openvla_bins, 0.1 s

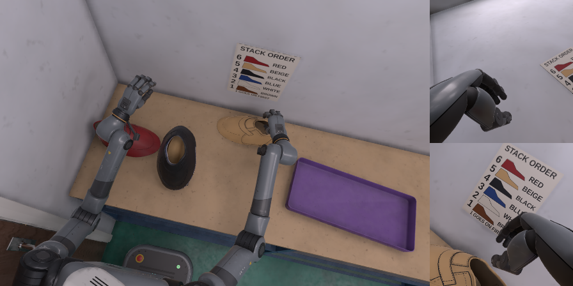R 224 -93 1201, -15 -18 97, 5 -98 -17, 25, tips 17 26 123, 25 68 124, 6 68 124, -15 68 121. L -243 -209 1041, 48 -58 65, -28 60 75, 25, tips 17 -26 123, 25 -68 125, 6 -68 125, -14 -68 121. Camera 1221, 9 -39 -92

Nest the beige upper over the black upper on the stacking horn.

130 127 135 127 128 133 68 128 128 128 128 128 128 128 128 128 128 128 128 114 136 139 122 123 123 68 128 128 128 128 128 128 128 128 128 128 128 128
